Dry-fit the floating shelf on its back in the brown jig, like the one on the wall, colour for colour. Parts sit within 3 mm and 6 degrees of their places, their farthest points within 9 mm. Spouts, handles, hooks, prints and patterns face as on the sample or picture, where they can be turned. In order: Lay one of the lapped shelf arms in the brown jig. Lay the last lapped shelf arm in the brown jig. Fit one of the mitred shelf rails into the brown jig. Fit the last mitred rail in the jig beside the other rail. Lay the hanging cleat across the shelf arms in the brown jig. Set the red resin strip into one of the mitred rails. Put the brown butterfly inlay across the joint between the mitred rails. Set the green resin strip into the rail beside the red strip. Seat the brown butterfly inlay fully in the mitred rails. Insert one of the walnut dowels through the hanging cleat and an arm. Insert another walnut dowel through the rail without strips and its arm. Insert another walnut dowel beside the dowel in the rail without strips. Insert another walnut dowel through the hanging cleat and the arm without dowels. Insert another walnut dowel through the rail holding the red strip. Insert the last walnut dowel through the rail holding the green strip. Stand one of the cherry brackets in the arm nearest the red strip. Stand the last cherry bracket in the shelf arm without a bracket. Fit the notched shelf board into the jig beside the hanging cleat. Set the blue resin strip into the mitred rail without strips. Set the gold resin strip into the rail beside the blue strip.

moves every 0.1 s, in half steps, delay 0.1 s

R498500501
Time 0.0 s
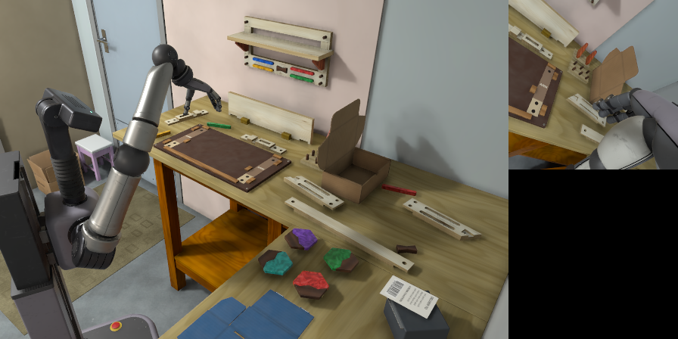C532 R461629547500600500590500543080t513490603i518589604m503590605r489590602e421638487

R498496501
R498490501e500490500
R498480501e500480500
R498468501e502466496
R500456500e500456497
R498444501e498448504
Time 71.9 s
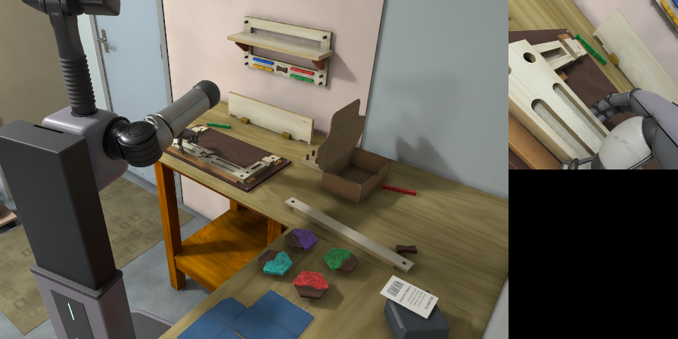C532 R435704624504599513561487578052t512507604i520572605m505572605r492536546e464621556

R498516501483500514500
R500514500
hold
R498512497
hold
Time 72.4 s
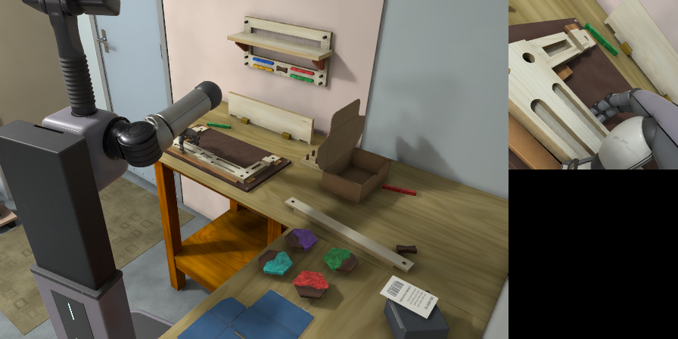C532 R435705624496600504562499579052t512506604i520571605m506571605r492536546e465621556

hold
R498500497505498494500e502502499
R497488495510498490500
R497476495515500487500
R498462497518500484500
R499456496518500484500
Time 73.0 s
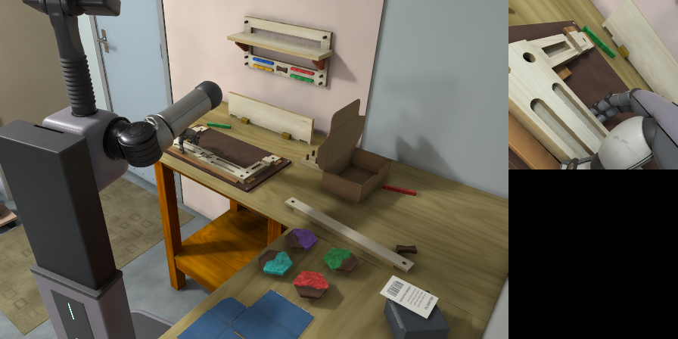C532 R435704624499600508561494579053t513506605i520571605m506571605r492536546e465620555

R499460496517500486500
R498472497
hold
R497492500
hold
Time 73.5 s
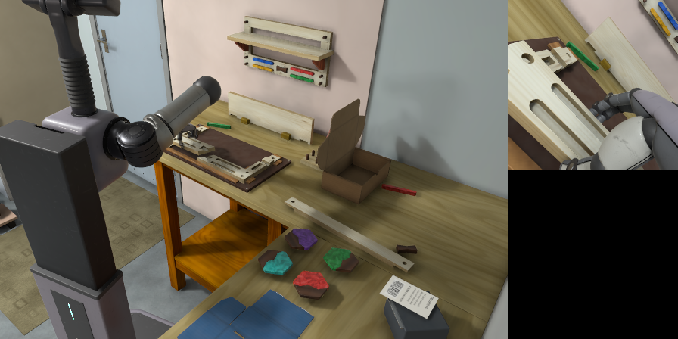C532 R435697624508598517560482578053t513505605i520571605m506571605r492536546e464617555

Rt502521498i499489500m499489498
hold
hold
R497506500500502500500
R497512500501506502500
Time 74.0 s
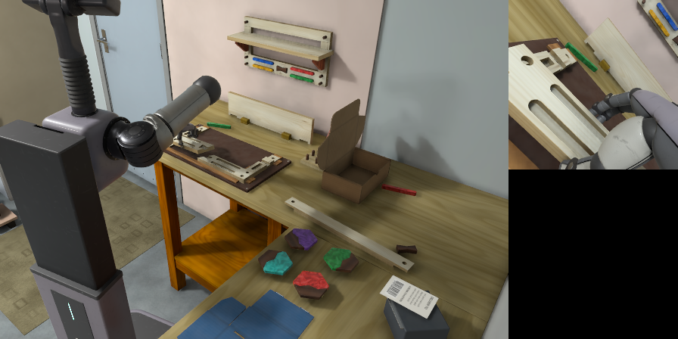C532 R435697624508598518560481578053t513505605i519571606m505571605r492536546e464617555

R497518500
R497520500
R499520498
R499520498
R499520498
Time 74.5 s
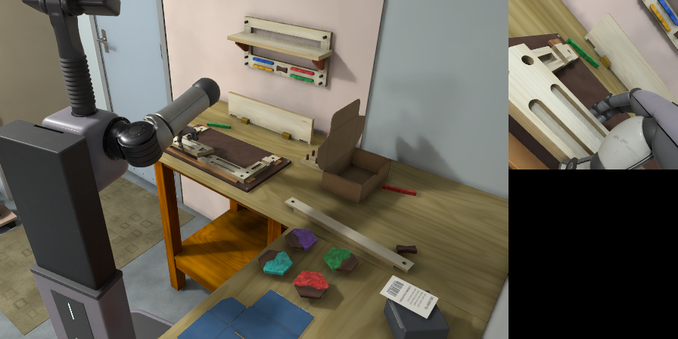C532 R435701624507598518562482576053t513505605i519571606m505571605r492536546e464619556

R499518498
R495514496
R492510496t500521498i500489499
R489508495
R487508495
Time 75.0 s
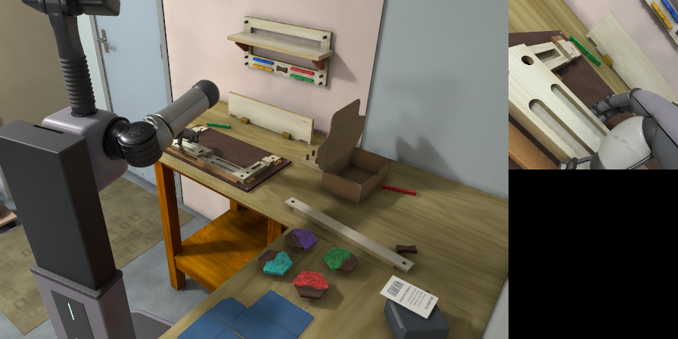C532 R435703624508598519562481576052t513506605i520571606m505571605r492536546e463620557

R490510497490500507500e504510499
R496512501484500512500
R500514503478500518500
R501516504477498519500
R502518503482498516500
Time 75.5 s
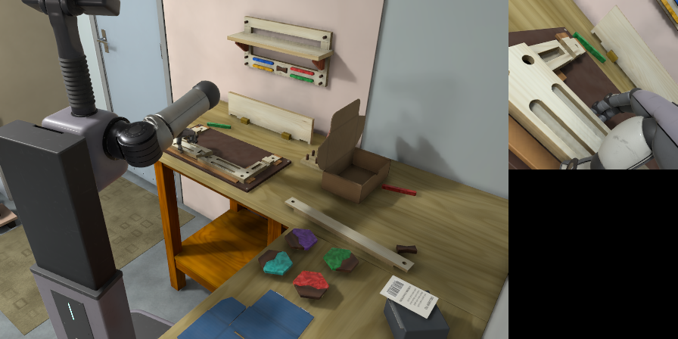C532 R434703624502599512564490576052t513506605i520571605m505571604r492536546e464621556

R501520502487498509500
R502518499
hold
hold
hold
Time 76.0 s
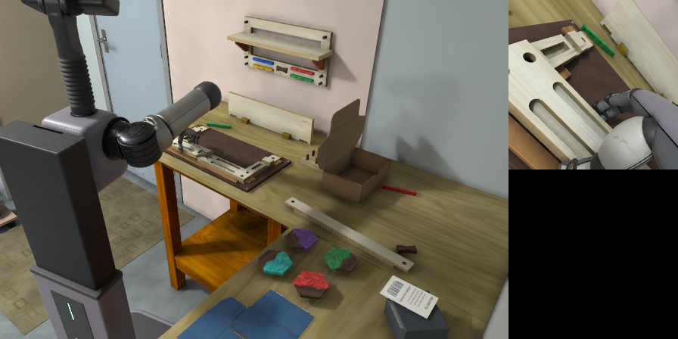C532 R435704624497600506563497577053t513505605i520571605m505570604r492536546e465621556

R499504498500500497500
R500492497505500494500
R500480497510500490500
R500468497515500487500
R499458496518500487500
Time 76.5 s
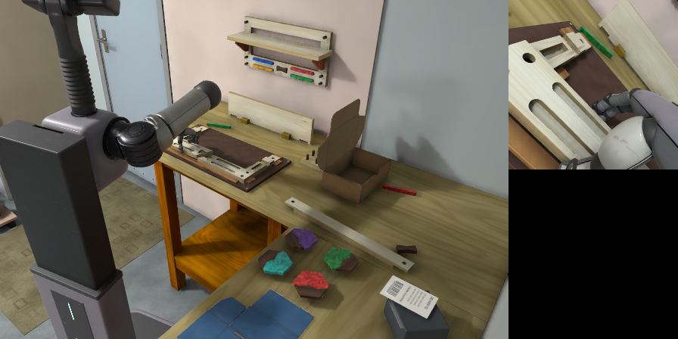C532 R435703624501600509563492577053t513505605i520571605m505570605r492536546e464619556

R498460494516500488500
R498470497
R499484498
hold
hold
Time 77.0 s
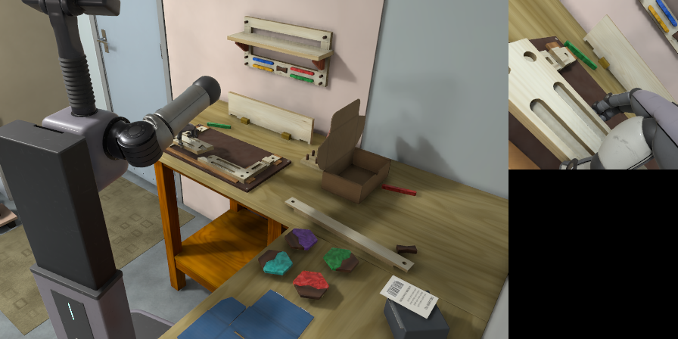C532 R435697624507598518562482576053t513505605i520571605m505570605r492536546e464616555

hold
R500500503495498503500
R502504506490498510500
R504508509486496515500
R506510508484496516500
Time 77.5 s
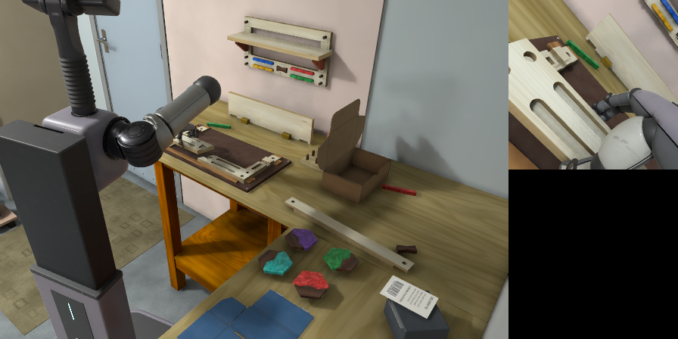C532 R436698624503599513562488577053t513505605i520571605m505570605r492536546e465617554

R505512507
R502516503493498507500
R498518501
R497518500
R497516500
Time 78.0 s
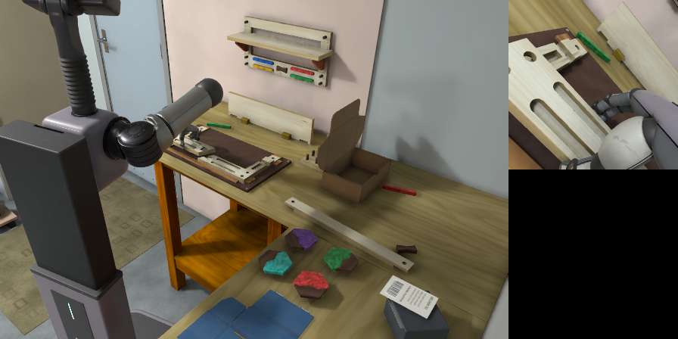C532 R436701625497600508561495579053t513505605i520571605m505570605r492536546e466619554

R499514498
R499514498e501518504
R499514498
R496510498
R492504499
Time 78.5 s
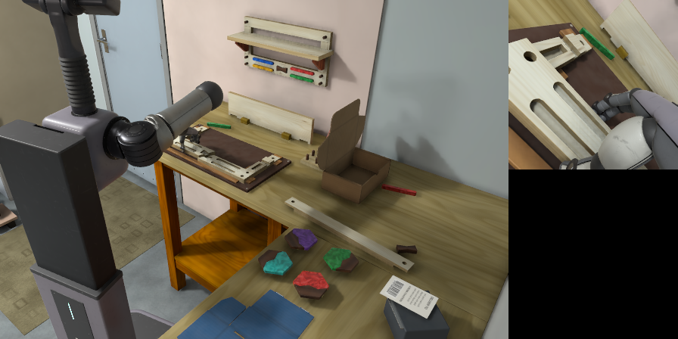C532 R436704625497600508561496579053t513505605i520571605m505570605r492536546e466621555

R490500497
R489500495
R490500493
R490500493
R494502495493500505500
